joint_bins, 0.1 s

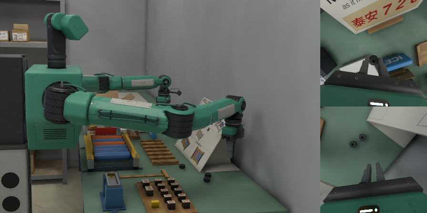R joints 84 22 -82 63 -98 92 -93, 748 -155 115, 0 0 -100, 73 68 1, 14. L joints 76 63 -71 64 -99 92 -33, 644 615 111, 1 0 -100, -55 -84 0, 25. Torso joints 608. Base. Camera 106 -1600 600, 22 96 -19, 97 -22 3

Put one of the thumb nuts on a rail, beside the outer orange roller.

129 131 129 138 129 130 150 100 128 133 129 139 130 131 144 2 128 128 128 128
